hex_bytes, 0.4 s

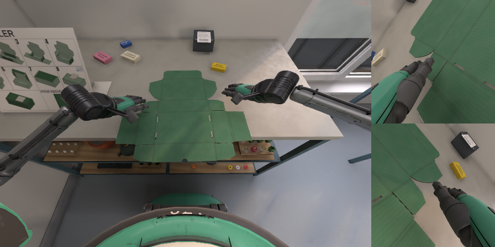R 209 443 352, 7 100 -1, -24 3 97, 28, tips 55 104 74, 27 141 101, 5 153 102, -18 145 97, -39 121 88. L -206 439 284, -12 99 -6, -27 -9 -96, 30, tips 56 -104 74, 27 -144 97, 5 -153 102, -18 -145 97, -39 -121 88. Base. Head 0 50. Camera 1267, 0 85 53, 100 0 0

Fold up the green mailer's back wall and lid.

6569FE8CA5EB9113CBB4F8008008008008008008008008008008008008008008008F99F0878905861D4DB12800800800800800800800800800800800800800800800800800800800800
